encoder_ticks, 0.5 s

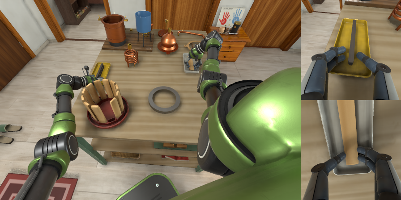R joints 49 58 41 41 -97 80, 601 -702 782, 12 -10 -99, -60 -80 1, 26, tips 0 -20 144, 12 23 146, -12 23 146. L joints -13 49 44 59 -69 38, 835 -86 790, 69 -43 -58, -55 -84 -4, 26, tips 0 23 145, 12 -21 147, -12 -21 146. Torso joints 415. Base. Head -32 53. Camera 97 -41 1413, 51 -32 -80, -53 -85 0
2605,2709,2510,2514,939,2961,26,0,-20,144,12,23,146,-12,23,146,1896,2610,2546,2717,1258,2480,26,0,23,145,12,-21,147,-12,-21,146,415,0,0,2048,1685,2650

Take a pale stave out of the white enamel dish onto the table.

2606,2709,2512,2518,937,2964,11,0,1,135,12,5,140,-12,4,140,1897,2609,2555,2715,1253,2487,28,0,23,146,12,-22,147,-12,-21,146,433,0,0,2048,1685,2650
